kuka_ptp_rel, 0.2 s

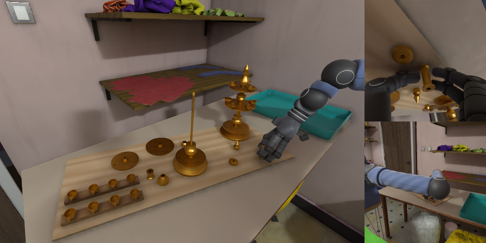R joints 115 89 -119 126 -59 9 3, 574 -432 26, 24 42 -87, -62 76 20, 22, tips 0 -22 158, 15 23 160, -15 22 160. Torso joints 570. Camera 282 136 478, 73 -48 -49, -55 -84 2

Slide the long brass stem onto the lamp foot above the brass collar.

GRIP(16.4)
SET_thumb({thumb_x 0.0, thumb_y 1.3, thumb_z 0.1})
SET_index({index_x 0.0, index_y -1.6, index_z 0.0})
SET_middle({middle_x 0.0, middle_y -3.2, middle_z 0.0})
